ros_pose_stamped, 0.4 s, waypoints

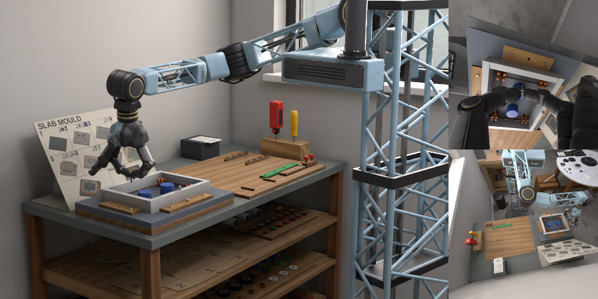R 502 523 995, 12 -10 -99, 90 42 7, 3, tips 0 -16 158, 30 115 165, 0 10 160, -30 116 164. Base. Camera -1216 1608 1543, 75 -63 -23, -64 -76 -1
pose: {position: {x: 0.5016, y: 0.5227, z: 0.9951}, orientation: {x: 0.537, y: 0.840, z: -0.009, w: 0.076}}
gripper: {position: 0.0031}
thumb: {thumb_x: 0.0000, thumb_y: -0.0161, thumb_z: 0.1577}
index: {index_x: 0.0303, index_y: 0.1152, index_z: 0.1650}
middle: {middle_x: 0.0000, middle_y: 0.0104, middle_z: 0.1603}
ring: {ring_x: -0.0303, ring_y: 0.1160, ring_z: 0.1639}
base: {forward: 0.0000, left: 0.0000, turn_left: 0.000}

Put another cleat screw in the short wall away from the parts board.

pose: {position: {x: 0.4989, y: 0.5662, z: 0.9499}, orientation: {x: 0.534, y: 0.842, z: -0.006, w: 0.076}}
gripper: {position: 0.0000}
thumb: {thumb_x: 0.0000, thumb_y: -0.0161, thumb_z: 0.1576}
index: {index_x: 0.0303, index_y: 0.1199, index_z: 0.1608}
middle: {middle_x: 0.0000, middle_y: 0.0095, middle_z: 0.1587}
ring: {ring_x: -0.0303, ring_y: 0.1157, ring_z: 0.1641}
base: {forward: 0.0003, left: 0.0000, turn_left: -0.001}
